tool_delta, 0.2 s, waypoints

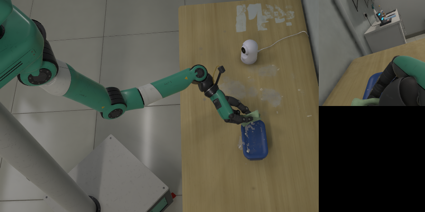R 163 1557 794, 82 57 -6, -8 0 -100, 0, tips 23 50 151, 26 72 154, 9 56 78. Camera 2396, -11 87 48, 99 13 0

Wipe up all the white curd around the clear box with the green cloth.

R493508505500500500500t502522491i503477490m500500501
